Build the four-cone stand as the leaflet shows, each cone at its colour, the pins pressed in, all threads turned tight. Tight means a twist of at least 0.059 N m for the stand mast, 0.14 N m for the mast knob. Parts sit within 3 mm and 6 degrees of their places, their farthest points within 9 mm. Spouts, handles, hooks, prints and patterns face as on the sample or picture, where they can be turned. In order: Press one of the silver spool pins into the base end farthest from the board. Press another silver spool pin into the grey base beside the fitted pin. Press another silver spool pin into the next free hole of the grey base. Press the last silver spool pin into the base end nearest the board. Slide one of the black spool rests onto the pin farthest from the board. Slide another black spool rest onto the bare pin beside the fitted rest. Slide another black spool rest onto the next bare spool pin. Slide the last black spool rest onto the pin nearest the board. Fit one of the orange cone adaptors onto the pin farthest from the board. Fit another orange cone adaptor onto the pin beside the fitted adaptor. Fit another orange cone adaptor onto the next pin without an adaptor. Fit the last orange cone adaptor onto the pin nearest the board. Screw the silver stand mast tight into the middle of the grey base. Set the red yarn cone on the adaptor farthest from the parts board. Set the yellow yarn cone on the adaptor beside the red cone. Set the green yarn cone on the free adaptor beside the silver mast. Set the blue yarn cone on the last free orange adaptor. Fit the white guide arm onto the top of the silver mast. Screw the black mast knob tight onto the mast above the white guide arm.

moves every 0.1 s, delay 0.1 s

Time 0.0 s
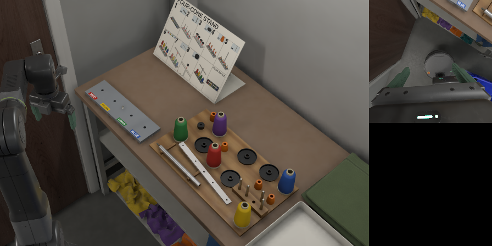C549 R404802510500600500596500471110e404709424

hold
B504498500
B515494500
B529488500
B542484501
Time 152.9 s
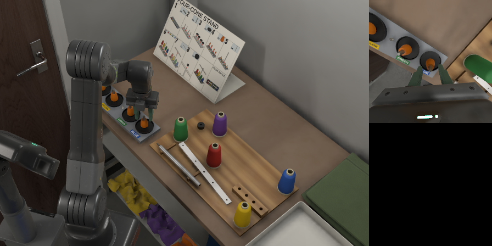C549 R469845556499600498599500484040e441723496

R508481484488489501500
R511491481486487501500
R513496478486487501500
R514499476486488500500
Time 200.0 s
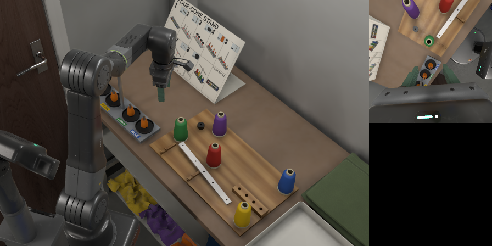C549 R492810547500600500482500402062e445715476

R527510478500481500500
R528510478500482499500
R528510478500482499500
R528509478500481500500
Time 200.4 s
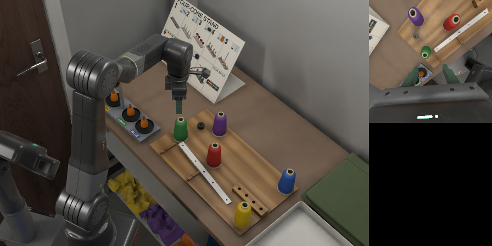C549 R504814538500600500510500400062e449715475

R527510478500481500500
R527510479500481499500
R527511479500481499500
R527511478499481499500
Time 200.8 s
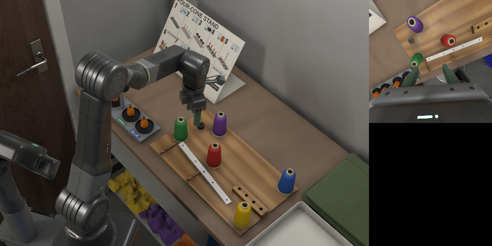C549 R517819529500600501538501407062e455716475

R527513479499481499500
R526514480500482500500
R524515480500482500500
R522516482500484499500
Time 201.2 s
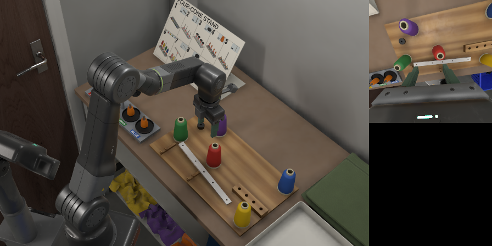C549 R528825520499600500562501421062e462718476

R515517487500490499500
R509517493
R503510497
R500503498
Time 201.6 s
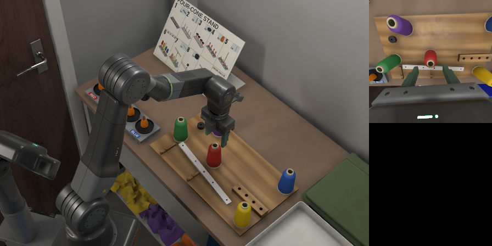C549 R533832517500600500568500427062e467721478

hold
hold
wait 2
R498499501
hold
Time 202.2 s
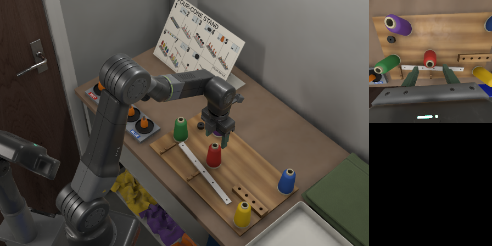C549 R533832516500600500568500427062e467721478

R498499500
hold
hold
hold
R499506500
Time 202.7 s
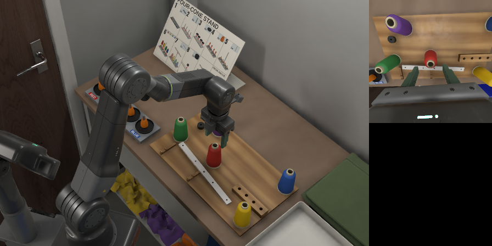C549 R533832517500600500568500427062e467721478

R499513500
R499522500
R499527499
R499525499
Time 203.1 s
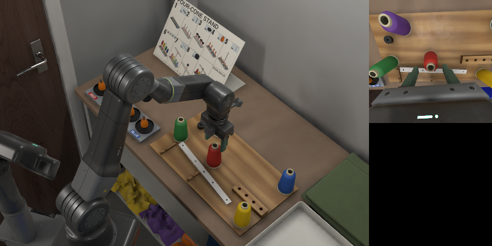C549 R533841517500600500568500427062e471723481

R499519499
R499514500
R499510499
R499505499
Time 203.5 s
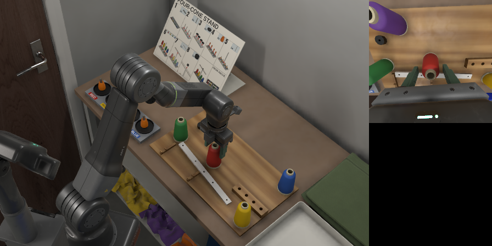C549 R533848517500600500568500427062e473726484

hold
hold
R498499500500500500479
hold
hold
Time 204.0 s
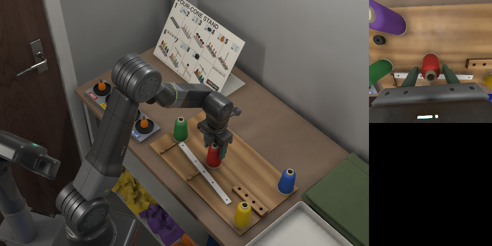C549 R533848517500600500568500427062e474726484

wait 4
R499499499500500500493
R499499499500500500504
hold
hold
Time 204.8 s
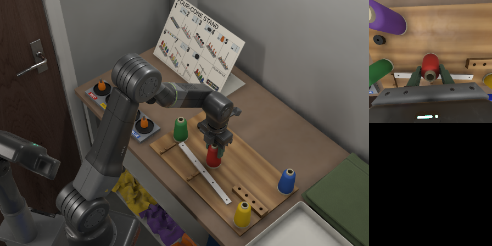C549 R533848517500600500568500427045e474726484

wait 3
R499489499
R498478500
R490467502500497500500
R479462505500493500500
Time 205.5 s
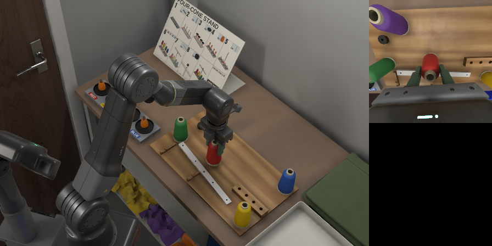C549 R531840517500600500569500428045e469723481

R464467509500491500500
R452478512500490500500
R447486514500490500500
R445489515500490500500
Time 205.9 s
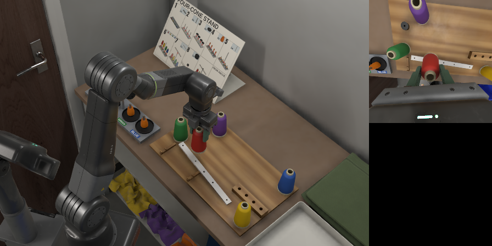C549 R513830522500600500579500439045e455716475

R445491517500490500500
R446491518500490501500
R448491520500490501500
R448491522501490501500
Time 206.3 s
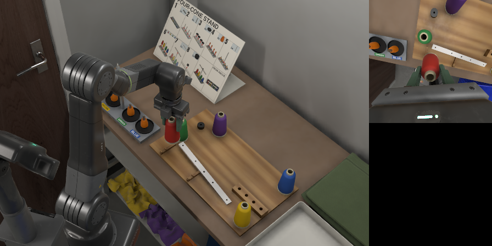C549 R490826530501600500587499451045e444713471

R449491525501490501500
R450491527500490500500
R452492529500490500500
R452492531500490501500
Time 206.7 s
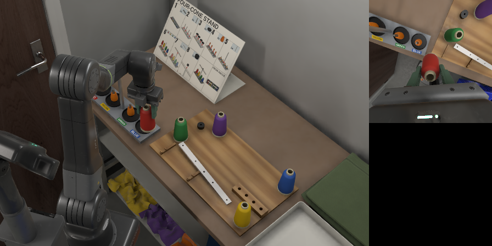C549 R469822541501600500594499465045e437712471

R453493532500490501500
R454493533501490501500
R455494535501490501500
R456494536500490500500
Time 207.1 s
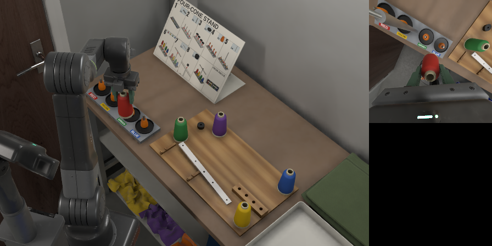C549 R449820555500600500598500479045e432714477

R459495538500490500500
R462495541501490501500
R467496545501491501500
R472497548500490500500
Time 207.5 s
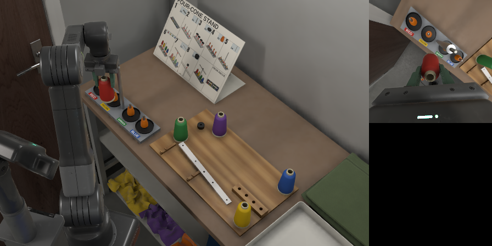C549 R432818573500600500600500494045e426719490

R479499551500490500500
R485502552501490501500
R491507551501491501500
R494512546501491500500
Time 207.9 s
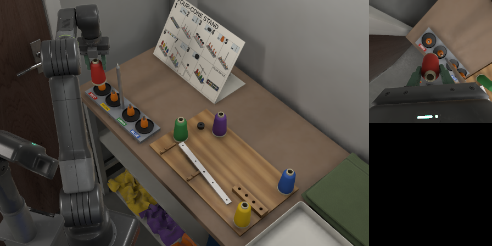C549 R425819596500600500600500509045e422730508

R497516531501494500500
R499516516
R501509505
R501503500500500500500
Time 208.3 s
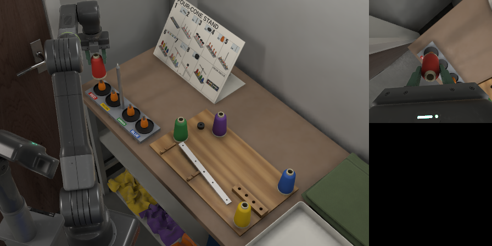C549 R424826606500600500599500514045e420738517

hold
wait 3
R502498498
hold
R502498498
